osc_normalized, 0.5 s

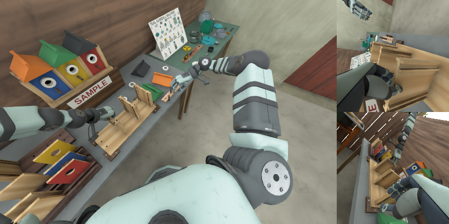R 523 -230 957, 1 34 -94, 2 94 34, 24, tips 13 21 104, 18 58 106, 3 58 105, -10 58 102. L 495 165 925, 31 23 -92, -44 90 7, 4, tips 14 -34 105, 18 -52 106, 3 -50 104, -9 -32 49. Base. Camera 116 -25 1446, 50 -19 -85, -35 -94 0

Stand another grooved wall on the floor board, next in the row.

[-0.002, -0.001, 0.001, 0.000, 0.000, 0.000, 0.40, 0.000, 0.000, 0.000, 0.000, 0.000, 0.000, 0.000, 0.000, 0.000, 0.000, 0.000, 0.000, -0.013, 0.013, -0.112, 0.010, -0.010, -0.014, 1.00, 0.000, 0.000, 0.000, 0.000, 0.000, 0.000, 0.000, 0.000, 0.000, 0.000, 0.000, 0.000, 0.000, 0.000, 0.000]
